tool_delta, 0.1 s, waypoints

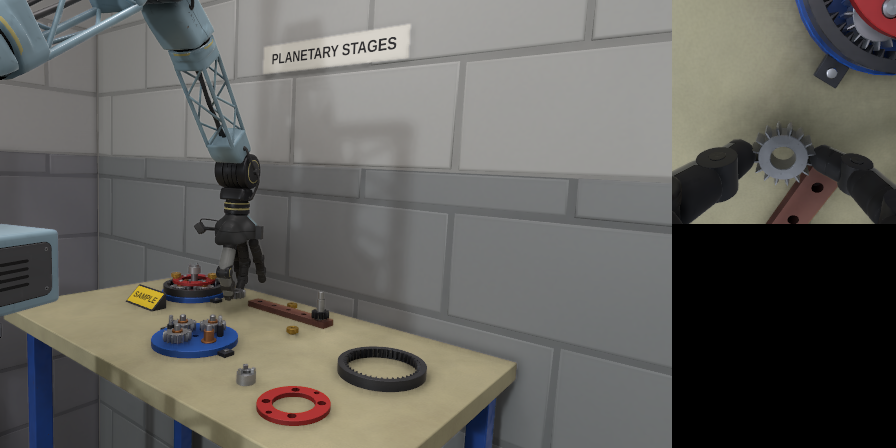R -228 294 1165, 0 100 1, 19 -1 98, 42, tips 0 -35 175, 30 109 168, 0 31 178, -30 108 169. Base. Camera 348, 1 11 99, 100 -5 0

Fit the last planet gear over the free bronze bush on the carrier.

R495479478500500519485t500520494i500492505m500471490r500492505 B500500500
